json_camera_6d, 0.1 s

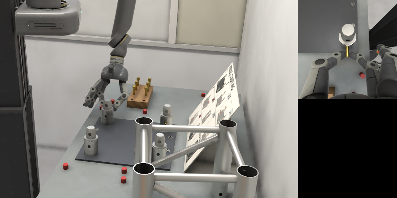R -159 27 1683, -13 99 -10, -98 -11 16, 9, tips 0 -17 175, 30 95 176, 0 15 177, -30 94 176. Base. Camera 775, 4 -91 -41
{"arm": {"position": [-0.159, 0.027, 1.683], "rotation": [-0.145, -0.117, -0.982, -0.981, -0.111, 0.158], "gripper": 0.009, "thumb": [0.000, -0.017, 0.175], "index": [0.030, 0.095, 0.176], "middle": [0.000, 0.015, 0.177], "ring": [-0.030, 0.094, 0.176]}, "base": [0.000, 0.000, 0.000]}

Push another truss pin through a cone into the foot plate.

{"arm": {"position": [-0.161, 0.032, 1.672], "rotation": [-0.144, -0.117, -0.983, -0.981, -0.111, 0.157], "gripper": 0.000, "thumb": [0.000, -0.015, 0.174], "index": [0.030, 0.095, 0.176], "middle": [0.000, 0.011, 0.176], "ring": [-0.030, 0.094, 0.176]}, "base": [0.000, 0.000, 0.000]}
